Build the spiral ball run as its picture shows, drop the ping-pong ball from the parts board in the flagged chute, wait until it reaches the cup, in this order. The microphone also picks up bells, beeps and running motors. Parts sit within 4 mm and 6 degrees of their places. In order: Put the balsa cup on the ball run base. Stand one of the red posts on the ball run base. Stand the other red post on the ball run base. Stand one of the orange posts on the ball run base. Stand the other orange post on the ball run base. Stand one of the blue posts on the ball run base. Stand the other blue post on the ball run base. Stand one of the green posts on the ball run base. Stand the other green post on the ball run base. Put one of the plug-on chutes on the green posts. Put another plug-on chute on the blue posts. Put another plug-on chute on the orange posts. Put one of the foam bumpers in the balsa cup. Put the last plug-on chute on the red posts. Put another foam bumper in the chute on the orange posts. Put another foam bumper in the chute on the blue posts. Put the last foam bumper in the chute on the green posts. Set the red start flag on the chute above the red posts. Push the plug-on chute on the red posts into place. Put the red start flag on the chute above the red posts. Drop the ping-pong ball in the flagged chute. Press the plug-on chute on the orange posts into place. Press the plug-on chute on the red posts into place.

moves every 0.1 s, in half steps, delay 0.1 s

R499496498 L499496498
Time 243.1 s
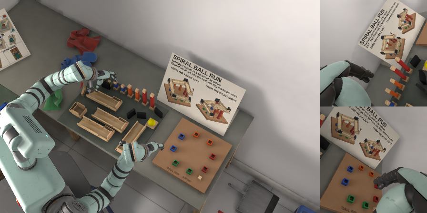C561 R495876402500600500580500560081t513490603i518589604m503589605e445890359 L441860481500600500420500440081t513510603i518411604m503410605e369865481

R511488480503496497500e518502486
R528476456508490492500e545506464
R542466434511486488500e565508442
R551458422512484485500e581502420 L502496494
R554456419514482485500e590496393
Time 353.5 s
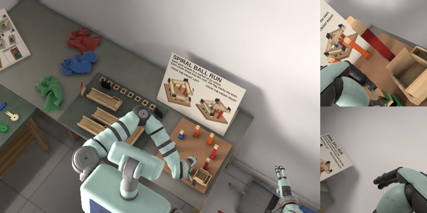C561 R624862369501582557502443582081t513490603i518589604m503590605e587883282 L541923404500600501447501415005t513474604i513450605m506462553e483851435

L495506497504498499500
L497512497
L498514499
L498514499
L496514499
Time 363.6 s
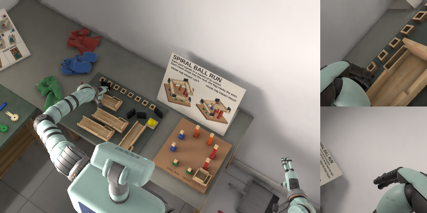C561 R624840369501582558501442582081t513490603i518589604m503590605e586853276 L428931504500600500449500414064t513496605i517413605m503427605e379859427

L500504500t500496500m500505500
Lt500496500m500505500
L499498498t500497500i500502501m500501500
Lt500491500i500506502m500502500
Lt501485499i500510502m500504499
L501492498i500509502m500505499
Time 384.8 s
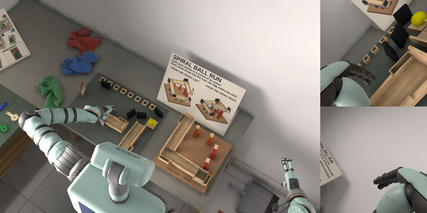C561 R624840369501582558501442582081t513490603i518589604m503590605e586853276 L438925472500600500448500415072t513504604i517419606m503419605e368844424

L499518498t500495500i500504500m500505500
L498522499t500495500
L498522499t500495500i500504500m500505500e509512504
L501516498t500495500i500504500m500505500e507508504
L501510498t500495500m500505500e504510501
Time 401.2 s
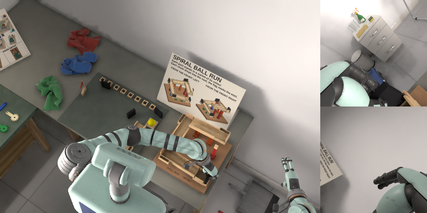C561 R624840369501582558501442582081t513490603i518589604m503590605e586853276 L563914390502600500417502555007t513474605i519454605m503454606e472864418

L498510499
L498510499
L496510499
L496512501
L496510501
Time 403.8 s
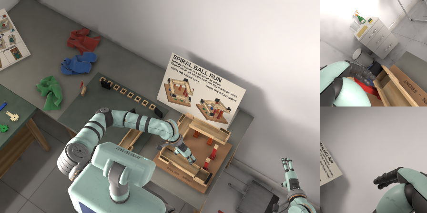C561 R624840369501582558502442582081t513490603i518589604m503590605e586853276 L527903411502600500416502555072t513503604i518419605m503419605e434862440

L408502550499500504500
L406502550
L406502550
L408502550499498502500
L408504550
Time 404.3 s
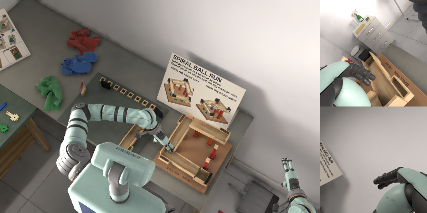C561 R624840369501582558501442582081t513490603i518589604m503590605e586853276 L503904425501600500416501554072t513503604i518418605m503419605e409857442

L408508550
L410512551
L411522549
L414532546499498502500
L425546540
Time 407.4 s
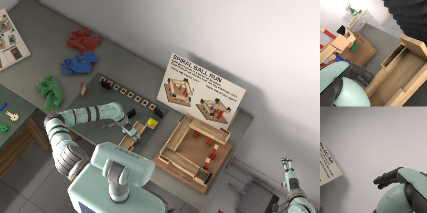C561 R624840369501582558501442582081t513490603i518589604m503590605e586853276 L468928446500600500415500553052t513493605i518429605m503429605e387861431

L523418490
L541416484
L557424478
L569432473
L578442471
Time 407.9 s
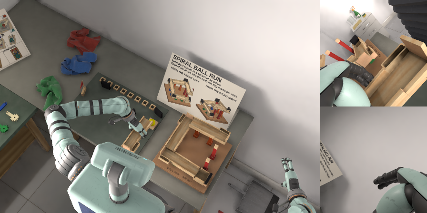C561 R624840369501582558502442582081t513490603i518589604m503590605e586853276 L481908441500600500415500552051t513493605i517430605m503429605e393853438

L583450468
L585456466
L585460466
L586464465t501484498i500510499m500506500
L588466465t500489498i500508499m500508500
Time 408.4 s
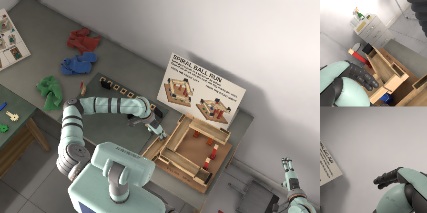C561 R624840369501582558502442582081t513490603i518589604m503590605e586853276 L505896432499600500415500553029t514478604i517440604m503434604e414852445

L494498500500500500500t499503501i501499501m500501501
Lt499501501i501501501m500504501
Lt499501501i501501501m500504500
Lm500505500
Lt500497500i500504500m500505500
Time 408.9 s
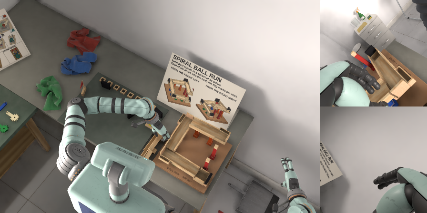C561 R624840369501582558501442582081t513490603i518589604m503590605e586853276 L504896432499600500415500553021t513476604i518444605m503441605e413852445

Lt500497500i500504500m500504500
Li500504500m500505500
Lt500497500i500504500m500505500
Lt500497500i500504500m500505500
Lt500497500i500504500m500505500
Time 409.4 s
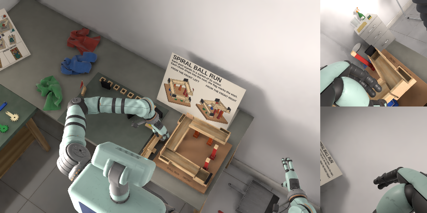C561 R624840369501582558502442582081t513490603i518589604m503590605e586853276 L504896432499600500415499553011t513472604i518449605m503448605e413852445

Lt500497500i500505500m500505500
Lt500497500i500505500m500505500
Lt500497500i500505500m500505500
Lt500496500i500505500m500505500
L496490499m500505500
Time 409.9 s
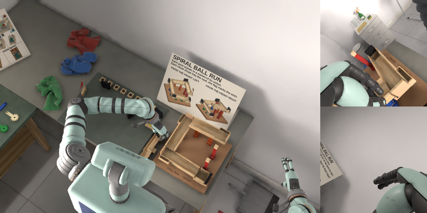C561 R624840369501582558502442582081t513490603i518589604m503590605e586853276 L504896432499600500415499553000t513468604i518456606m503455605e413852445

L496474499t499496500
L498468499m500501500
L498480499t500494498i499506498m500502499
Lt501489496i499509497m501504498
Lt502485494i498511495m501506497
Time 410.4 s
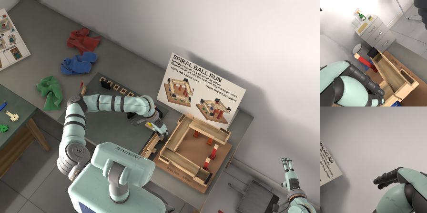C561 R624840369501582558502442582081t513490603i518589604m503590605e586853276 L504892432499600500415499553000t512465604i518458605m503459605e413849446

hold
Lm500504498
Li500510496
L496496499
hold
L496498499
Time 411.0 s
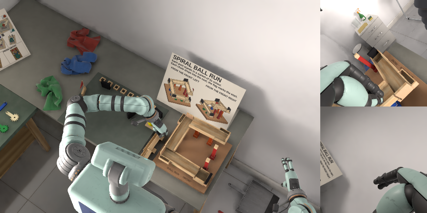C561 R624840369501582558502442582081t513490603i518589604m503590605e586853276 L504892432499600500415499553000t512463604i517458605m504460605e413849446

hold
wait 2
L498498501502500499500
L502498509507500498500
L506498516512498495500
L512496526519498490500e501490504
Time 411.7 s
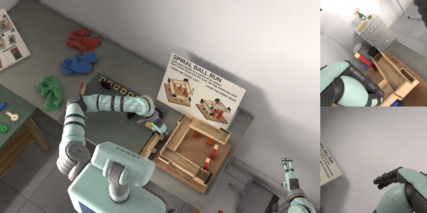C561 R624840369501582558502442582081t513490603i518589604m503590605e586853276 L505892433501600503415499552000t512463604i518459605m504460605e413849446

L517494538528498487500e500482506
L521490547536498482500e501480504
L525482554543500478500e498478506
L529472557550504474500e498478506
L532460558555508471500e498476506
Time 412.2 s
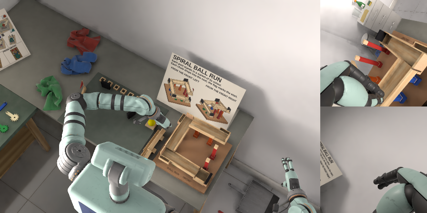C561 R624840369501582558502442582081t513490603i518589604m503590605e586853276 L512889447516592534414496551000t512463604i518459605m504460605e413843448

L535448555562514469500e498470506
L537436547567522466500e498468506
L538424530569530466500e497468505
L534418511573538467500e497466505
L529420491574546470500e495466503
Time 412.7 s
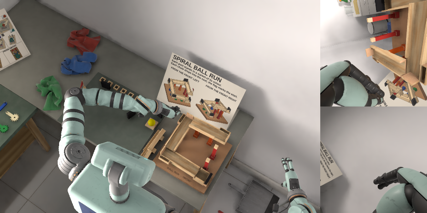C561 R624840369501582558502442582081t513490603i518589604m503590605e586853276 L524871460551548571424488564000t512463604i518459605m504460605e413834449

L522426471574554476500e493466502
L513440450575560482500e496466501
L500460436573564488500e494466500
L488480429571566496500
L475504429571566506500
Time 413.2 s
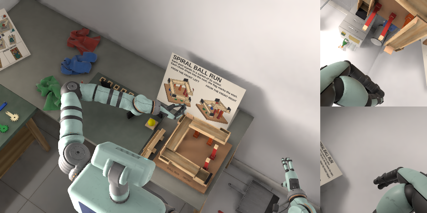C561 R624840369501582558502442582081t513490603i518589604m503590605e586853276 L529855447590491542460448575000t512463604i518459605m504460605e410824449

L465520437569564514500e497464497
L453536449565560519500e493470496
L443550464562556524500e493472496
L437554481559550528500e491474496
L435554495555544529500e491476496
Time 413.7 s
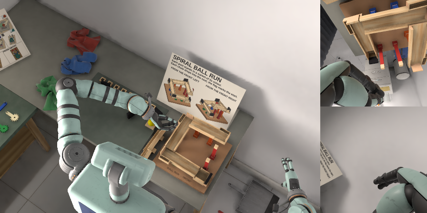C561 R624840369501582558502442582081t513490603i518589604m503590605e586853276 L518865431598499480507408538000t512463604i518459605m504460605e407815448

L435550510550538530500e497472495
L439542519546530529500e497476495
L446534525540524527500e499480496
L454528525535518524500e499488498
L461518523528514520500e499488498
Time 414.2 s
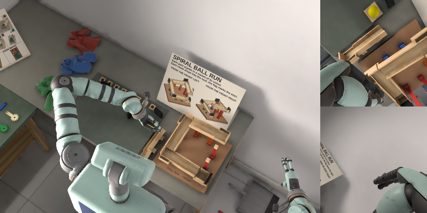C561 R624840369501582558501442582081t513490603i518589604m503590605e586853276 L501878435584537459535407489000t512463604i518459605m504460605e405809447

L470514519521510516500e502492499
L479506515514506510500e502494499
L488502507507504504500
hold
hold
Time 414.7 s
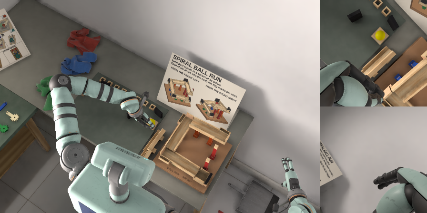C561 R624840369501582558502442582081t513490603i518589604m503590605e586853276 L495882439577550460542414472000t512463604i518459605m504460605e404808446

L499528498
L499562498t502493497i500505498m500500499
L498582499500498500500t501506500i500493501m500490501
L498590499t501517501i501483500m500479502
L498590499t501518501i500483500m500483501
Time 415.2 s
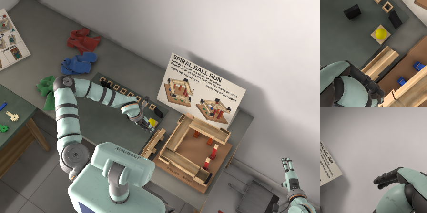C561 R624840369501582558502442582081t513490603i518589604m503590605e586853276 L495897439577550460543414473000t512465603i518456606m504455605e409818449

L498586499i500486500m500488500
L496576499
L496560499
L496534499e516518502
Le508500502
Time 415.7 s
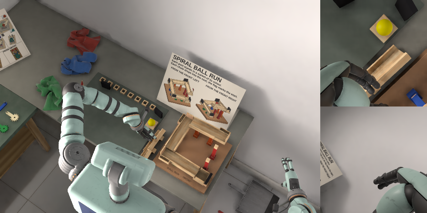C561 R624840369501582558502442582081t513490603i518589604m503590605e586853276 L495918439577550460543414473029t513481604i518440606m504439605e414830450

hold
L499496498
hold
L496502501
L484518506
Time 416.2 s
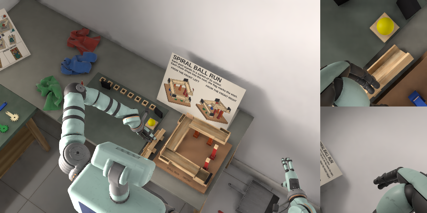C561 R624840369501582558501442582081t513490603i518589604m503590605e586853276 L495918439577550460543414473030t513482604i518440606m504439605e414830450

L475534510
L484538506
L499538498
L512528493
L517514490
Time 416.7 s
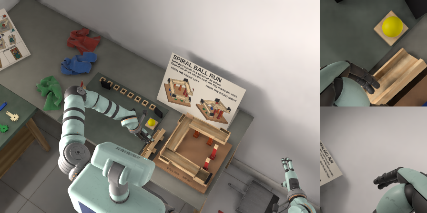C561 R624840369501582558501442582081t513490603i518589604m503590605e586853276 L493928440577550460543414473030t513482604i518440606m504439605e415837449

L510504492
hold
L498498499
hold
Lt500497500i500505500m500503500
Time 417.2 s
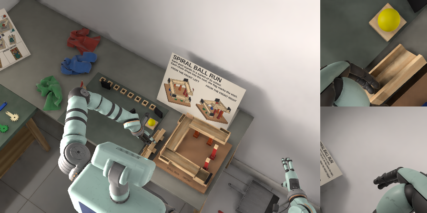C561 R624840369501582558501442582081t513490603i518589604m503590605e586853276 L495929439577550460543414473030t513482604i518440606m504439605e417838449

Lt500494500i500507500m500506500
Li500507500
Lt500495500i500507500m500506500
Lt500496500i500507500m500506500
Lt500496500i500507499m500506500
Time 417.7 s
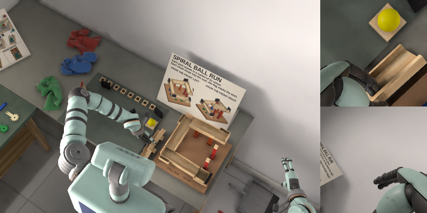C561 R624840369501582558502442582081t513490603i518589604m503590605e586853276 L495929439577550460543414473016t513476605i518448606m504446606e417838449

Lt500496500i500508499m500506500
Lt500495500i500507500m500506500
Lt500495500m500506500
Lt500499500i500501500m500506500
Lt500495498i499504498m500501499
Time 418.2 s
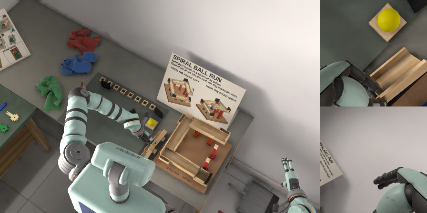C561 R624840369501582558502442582081t513490603i518589604m503590605e586853276 L495929439577550460543414473004t513471605i518456606m504455606e417838449

Lt501490496i499507497m500502498
Lt501485495i499510496m500502497
Li499509496
Li499510496m500504498
hold
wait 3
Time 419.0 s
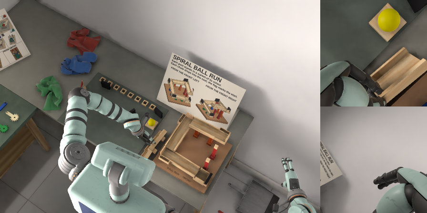C561 R624840369501582558502442582081t513490603i518589604m503590605e586853276 L495929439577550460543414473002t513470604i519457605m503455605e417838449

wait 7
L499464498
L499428498
L498406499
L498398499
L499394498
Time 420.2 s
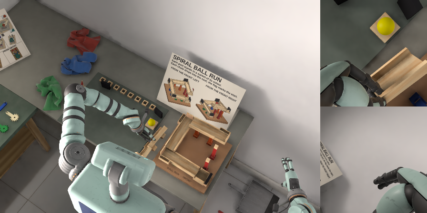C561 R624840369501582558501442582081t513490603i518589604m503590605e586853276 L495914439577551461543414473002t513470604i519457605m503455605e412825450

L499392498e479432493
L499394498i498510496m501503499
L499396498
L499400498500502500500
L498414499
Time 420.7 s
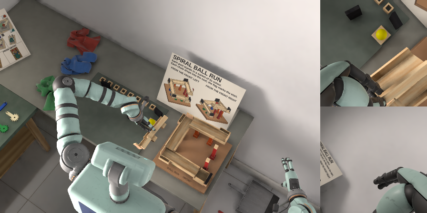C561 R624840369501582558502442582081t513490603i518589604m503590605e586853276 L495885439577551461543414472002t513470604i518457606m504455605e405808446

L498448499
hold
L498496499
hold
L496500499499500502500
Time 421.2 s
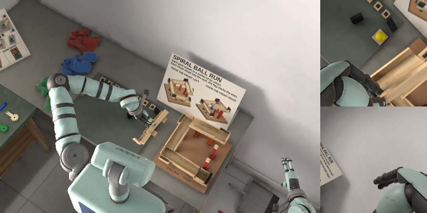C561 R624840369501582558502442582081t513490603i518589604m503590605e586853276 L495876439577551460543414472002t512470604i518457606m504455606e403806445

L487514501507498514500t503486495
L477530502514498524500
L475536502517498529500
L475538502516496533500
L474536504516496533500e554484506
